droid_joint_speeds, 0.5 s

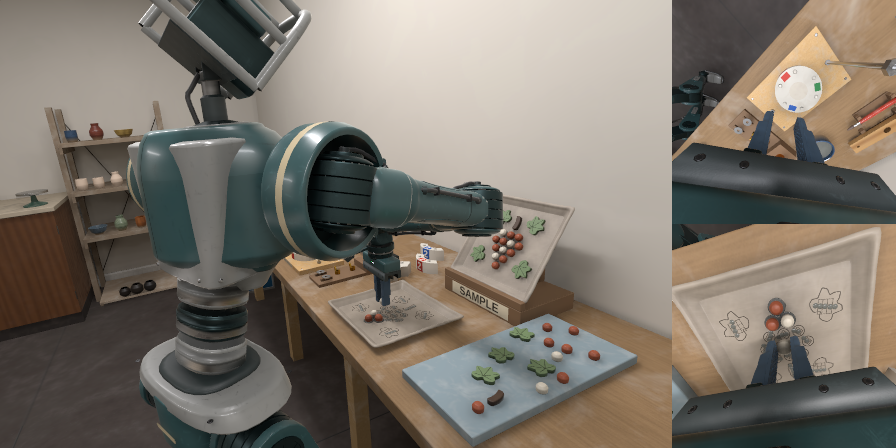R joints 74 15 -99 89 -106 77 101, 426 -11 55, 0 0 -100, 41 91 0, 19. L joints 88 43 -84 40 86 -92 97, 591 460 222, 1 -1 -100, 99 17 1, 30. Torso joints 431. Base. Camera -326 -569 528, 70 66 -27, 66 -75 -8

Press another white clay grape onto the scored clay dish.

[-0.03, -0.01, -0.02, -0.03, -0.02, -0.03, -0.01, 0.85, 0.00, 0.00, 0.00, 0.00, 0.00, 0.00, 0.00, 0.73, 0.000, 0.000, 0.000, 0.000]
